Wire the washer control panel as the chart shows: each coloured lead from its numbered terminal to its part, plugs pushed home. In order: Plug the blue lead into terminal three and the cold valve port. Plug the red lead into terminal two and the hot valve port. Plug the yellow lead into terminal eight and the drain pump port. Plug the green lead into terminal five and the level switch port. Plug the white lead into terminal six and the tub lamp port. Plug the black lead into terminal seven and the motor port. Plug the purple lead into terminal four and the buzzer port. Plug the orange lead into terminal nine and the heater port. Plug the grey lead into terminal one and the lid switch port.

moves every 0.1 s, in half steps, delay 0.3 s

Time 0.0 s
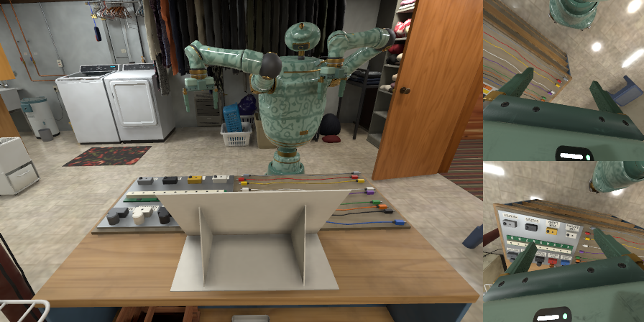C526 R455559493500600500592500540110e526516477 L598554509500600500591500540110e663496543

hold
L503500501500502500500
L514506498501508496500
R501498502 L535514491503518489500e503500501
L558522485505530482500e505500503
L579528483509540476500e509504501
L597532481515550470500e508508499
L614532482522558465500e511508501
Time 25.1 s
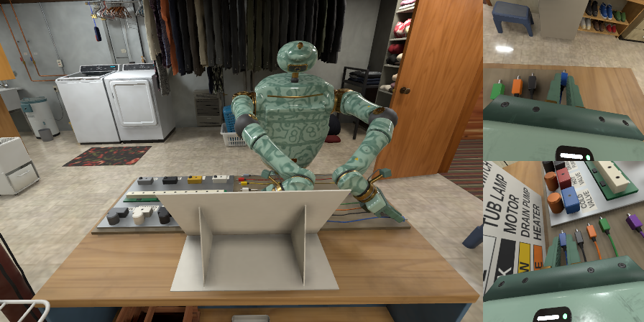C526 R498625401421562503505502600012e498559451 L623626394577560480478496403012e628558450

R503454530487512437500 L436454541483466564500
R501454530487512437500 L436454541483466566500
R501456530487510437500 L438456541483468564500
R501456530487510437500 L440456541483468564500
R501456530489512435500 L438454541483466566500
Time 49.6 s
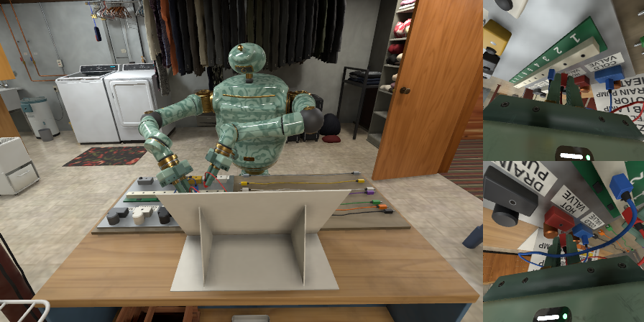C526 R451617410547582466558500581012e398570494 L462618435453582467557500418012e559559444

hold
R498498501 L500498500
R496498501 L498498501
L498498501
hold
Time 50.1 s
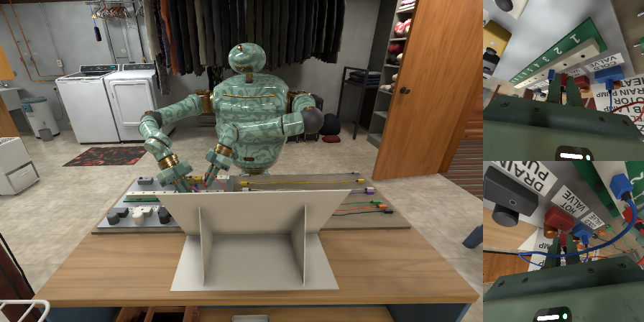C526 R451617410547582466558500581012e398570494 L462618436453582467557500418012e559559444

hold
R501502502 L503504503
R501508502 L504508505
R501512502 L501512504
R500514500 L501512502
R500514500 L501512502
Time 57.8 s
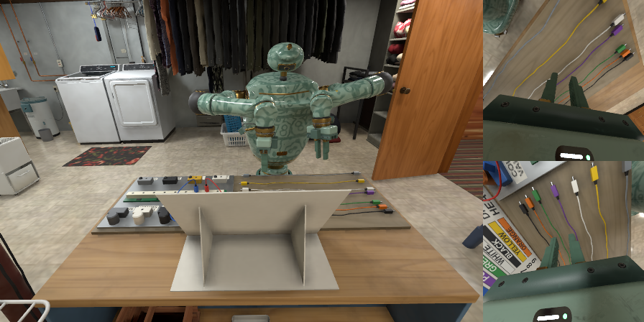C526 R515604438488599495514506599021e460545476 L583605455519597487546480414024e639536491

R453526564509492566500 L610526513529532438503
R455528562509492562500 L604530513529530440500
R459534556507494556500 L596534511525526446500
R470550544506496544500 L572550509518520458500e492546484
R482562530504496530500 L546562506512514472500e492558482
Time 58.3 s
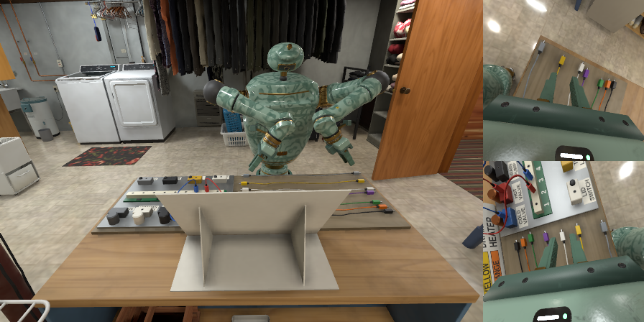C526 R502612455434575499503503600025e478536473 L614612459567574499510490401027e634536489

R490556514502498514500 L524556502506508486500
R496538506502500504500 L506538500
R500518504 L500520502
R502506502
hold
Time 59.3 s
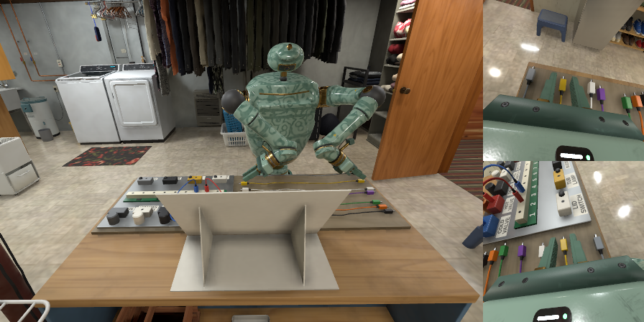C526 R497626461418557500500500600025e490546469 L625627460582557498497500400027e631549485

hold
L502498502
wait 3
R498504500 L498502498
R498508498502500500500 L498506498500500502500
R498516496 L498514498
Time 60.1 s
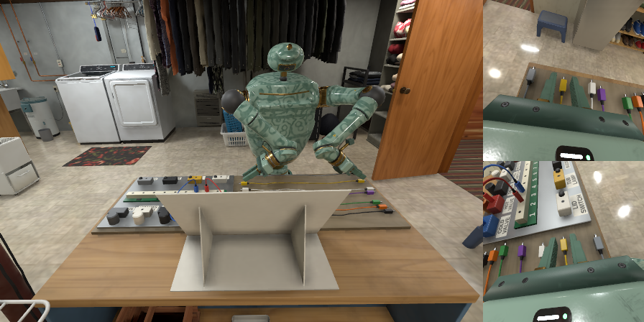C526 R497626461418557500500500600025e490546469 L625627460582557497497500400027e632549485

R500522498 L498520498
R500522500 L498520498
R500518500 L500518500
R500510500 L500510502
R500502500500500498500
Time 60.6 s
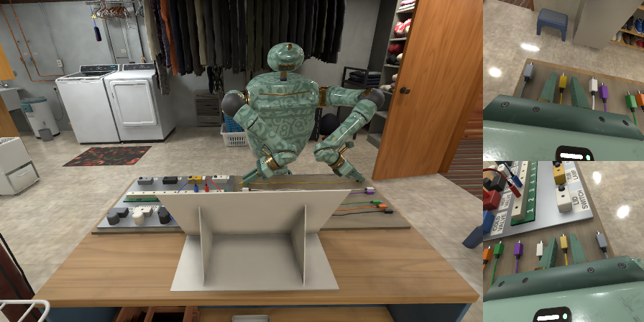C526 R497631461418557500500499600025e491550469 L625631459582558498497500400027e631552484

hold
R498502502500500500496 L500500500500498500494
hold
hold
R500502500
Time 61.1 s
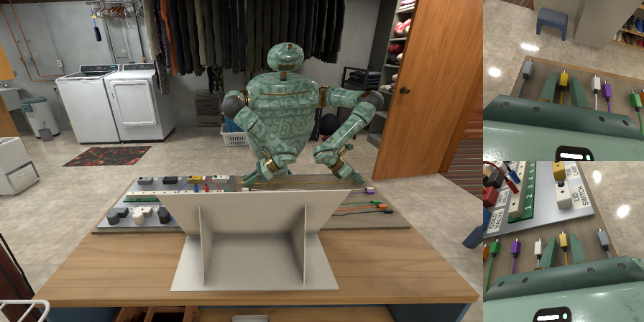C526 R497632461418557500499499600021e491551468 L625632459582558498498500400022e631554484

R500502500500500498479 L500500500500500500479
hold
hold
hold
hold
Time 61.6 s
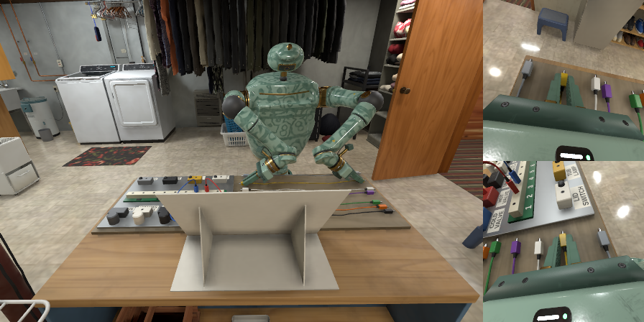C526 R497632461418557500499499600012e491551468 L625632459582558498498500400012e631554484

hold
R500488502 L498486500
R502472500498500498500 L496472500500500504500
R508450494498502486500 L488452498494496514500
R514438490498504472500e438452513 L478438496490490528500
R516440482496506454500e402468519 L464438492486482546500
R520446474495506438500 L454444488479478560500
R522450470493508430500 L452448486477476566500
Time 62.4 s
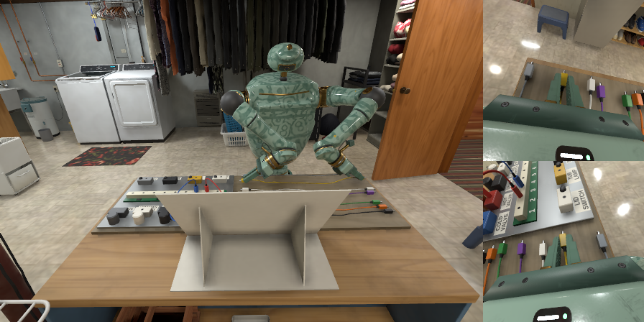C526 R499624459423564500500500600012e484543470 L623625458577564498500497400012e635545487

R524450468493508430500 L452450486477476570500
R524452470493508430500 L452452486477476570500e584522549
R524452470493508430500 L452450486477476570500e576530549
R524452468493506428500 L452450486477474570500e570532551
R524452470493506426500 L450450486477474572500e564534553
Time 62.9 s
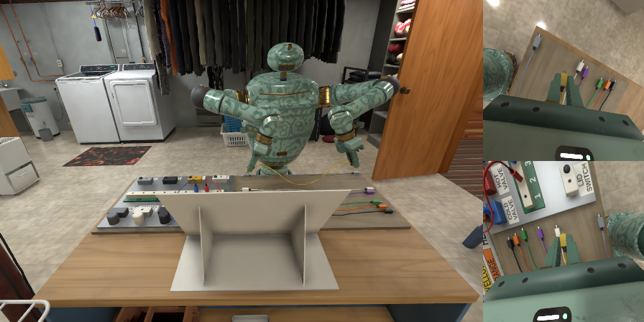C526 R505610452473596499508503600012e452544480 L610610455529595494527486405012e656543498

R524454470493508428500 L452452486477476570500
R522456472495508432500 L456454486477478564500
R516468480496506450500 L468466490484484548500
R510480488496504468500 L480480494490490532500
R506490494498502484500 L490492498494494516500
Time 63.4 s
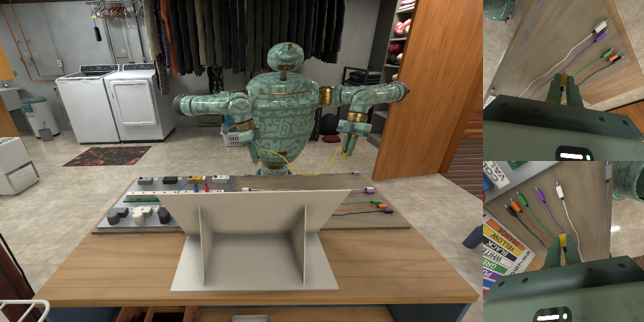C526 R511597443538592491518502598012e433555493 L597596451470592473556494417012e672551511

L496498500
hold
hold
hold
hold
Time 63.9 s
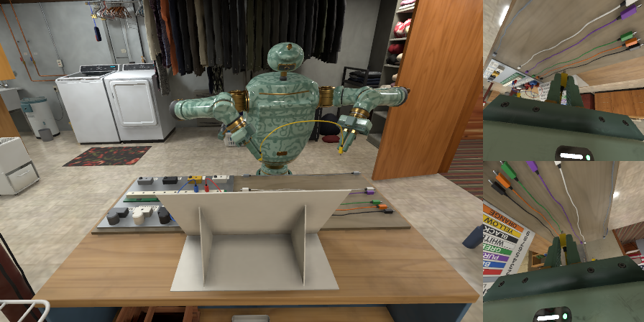C526 R513593441556582488520500598012e431558496 L593593449455582464562500422012e675555515

R502500502
hold
R502500502
hold
R500500502
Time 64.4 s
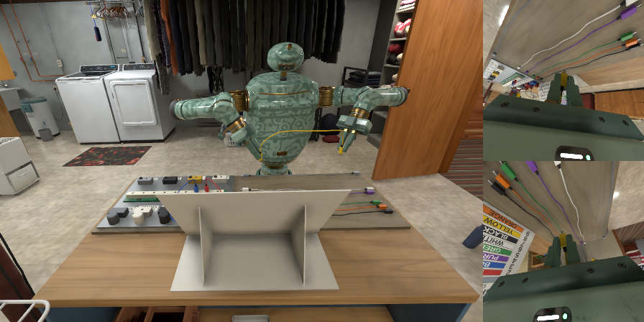C526 R513593441556582488520500598012e431558496 L593593449455582464562500422012e675555514

hold
B501498498
B503490492
L498498500 B506479484
B510469476
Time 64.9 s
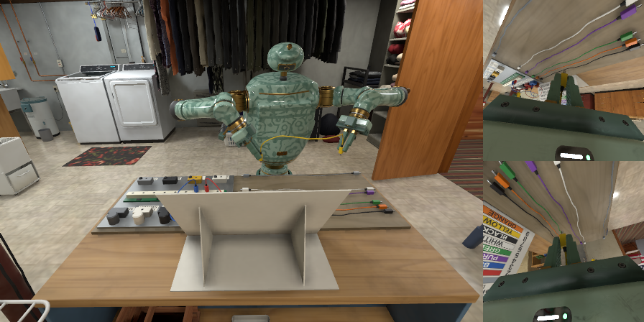C526 R514593441556582488520500598012e431558496 L593593449455582464562500422012e675555514

B513460468
B514452462
B516445457
L498498502500500500500 B517441453
B518439451
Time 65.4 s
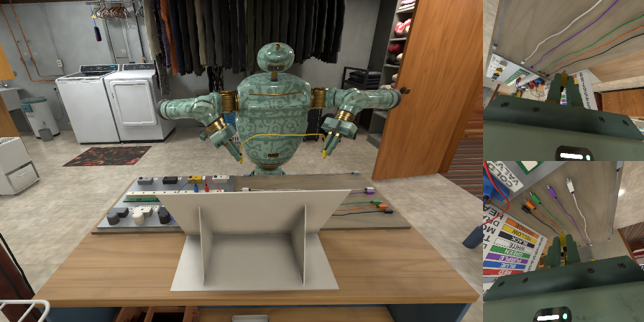C526 R491593438555582484528500596012e412558499 L571593441452582467556500417012e657555500

L500498502 B518438451
B517440453
B516444456
B515450461
B513457467
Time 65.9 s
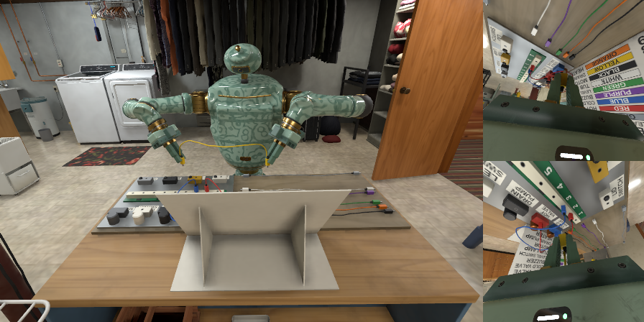C526 R429593440551582474546500589012e360558517 L508593427447582478539500408012e599555466

B511466473
B507477481
B504487490
hold
hold
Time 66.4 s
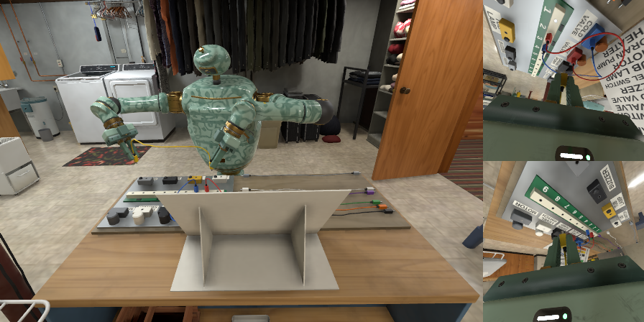C526 R391593447548582468556500583012e336558529 L468593424445582484527500404012e569555453

hold
hold
hold
hold
hold
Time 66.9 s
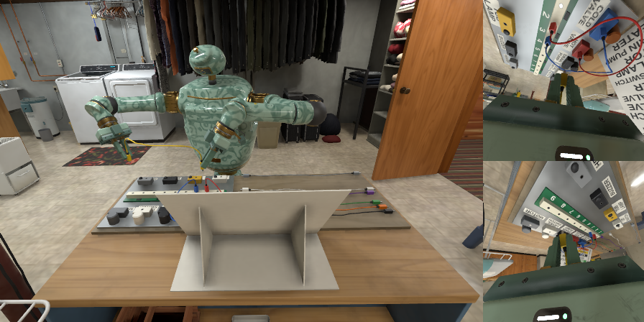C526 R386593448547582467558500582012e332558532 L463593424444582485526500403012e563555452

R507502495 L484502494
R512506488 L465506484
R523512477 L435514471
R534518468 L410520458
R539522464 L397526452
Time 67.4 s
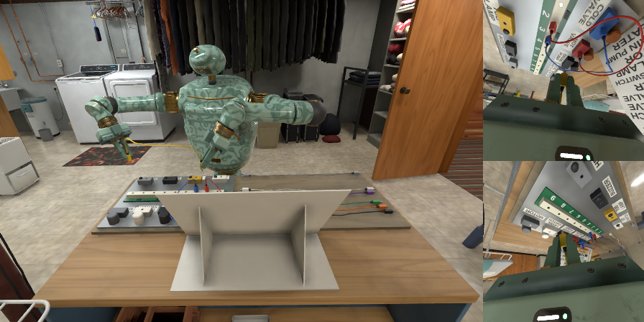C526 R387593448547582467558500582012e333558530 L460593423444582485526500403012e560555450

R537524465 L400528453498500501500
R530536472 L422540464
R521550482 L446552475
R511564491 L470566487
R504570498 L490570496
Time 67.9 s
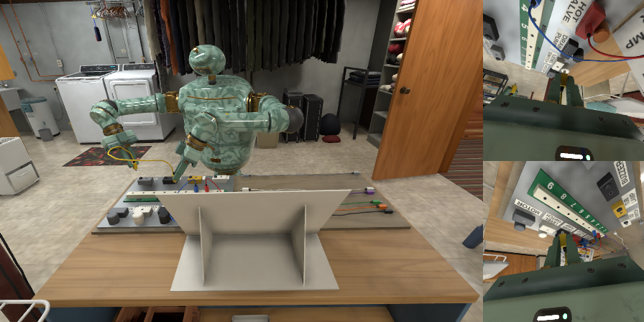C526 R396599439547582467558500582012e337560520 L438599413445582486525501403012e538558442

R501554502500502500500 L500554500
R501530502 L503532501
R501514502 L503516501
L501506502
R498500501
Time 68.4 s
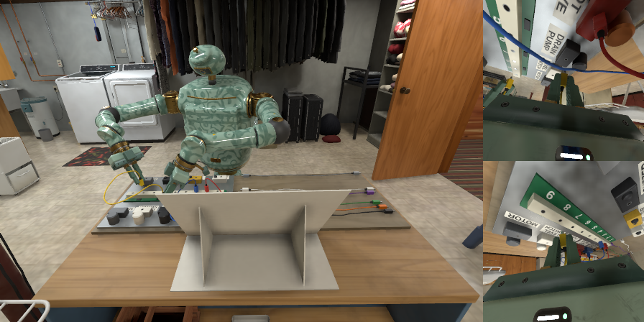C526 R398615437547582467558500581012e339568518 L430616409444582486525500403012e530567441

hold
hold
hold
hold
hold
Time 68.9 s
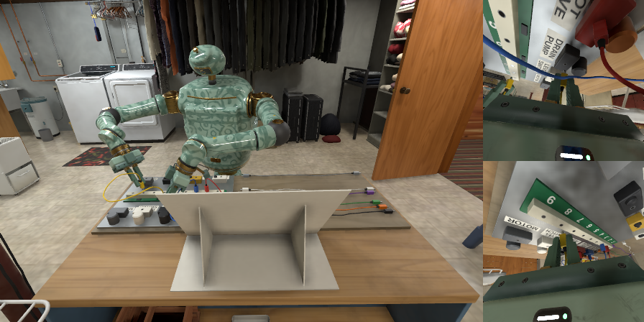C526 R398617437546582467558500581012e339569518 L430618409444582485525500403012e530569441

R498498501 L500498500
hold
hold
hold
R499504503 L499504503
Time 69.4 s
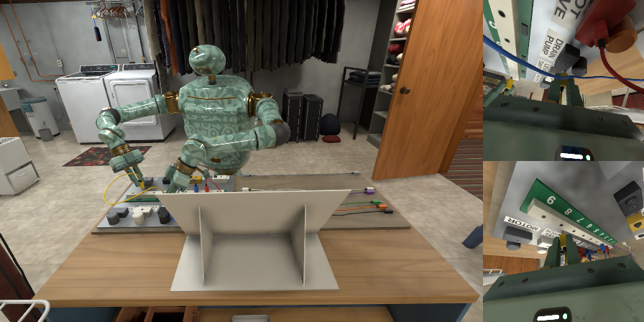C526 R398617437546582467558500581012e339569518 L430618409444582485525500403012e530569441

R499508503 L502510504
R501512502 L502514504e500500500
R501514502 L501514502
R501514502 L500512500
R500512500 L501512502
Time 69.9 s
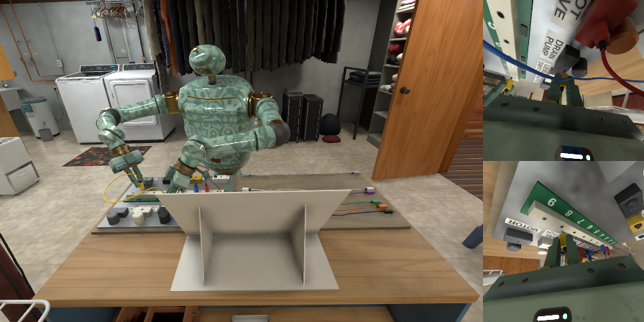C526 R398618437546582467558500581012e339570518 L430620410444582485525500403012e530569441

R500512500 L501512502
R498516501500500500500e500500500 L500518500
R498518501 L500520500
R500520500 L500522500
R500520500
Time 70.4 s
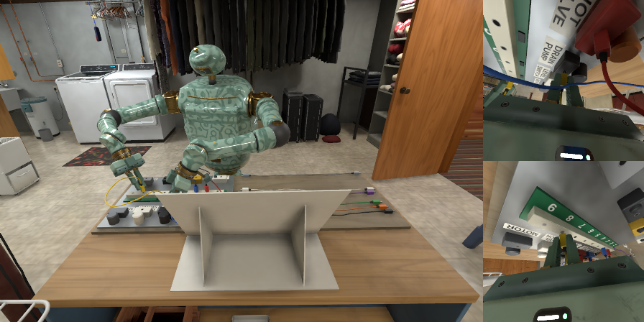C526 R398621437547582467558500581012e339571518 L430622410444581485525500403012e530570441

hold
hold
hold
hold
R498504501 L500504500
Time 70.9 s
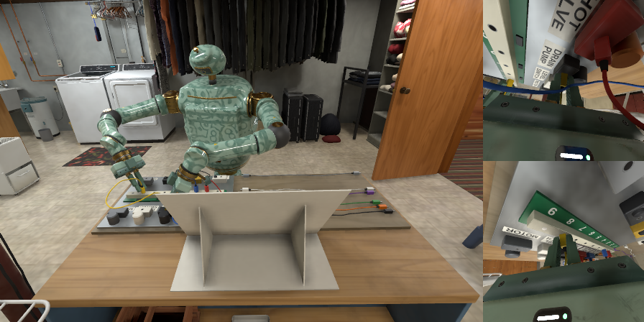C526 R398623437547581466558500581012e339572518 L430624410443581485525500403012e530572441

R498498501 L500498500
R498496501 L500496500
hold
hold
R499496503498500501510 L500496500500500500510
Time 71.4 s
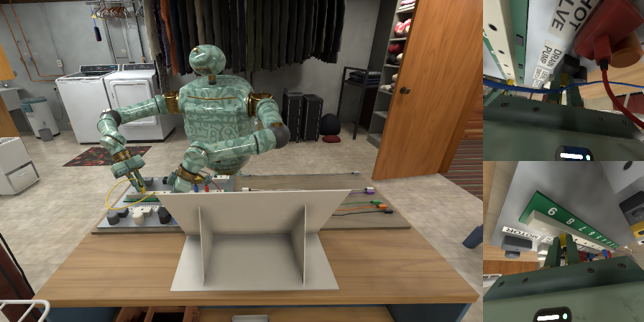C526 R398623437547582467558499581012e339572518 L430624410444582486525500403012e530571441

R499496503498500501509 L500498500500500500509
R499498503
R500500500
R496494502 L505494502
R491480508 L513480505
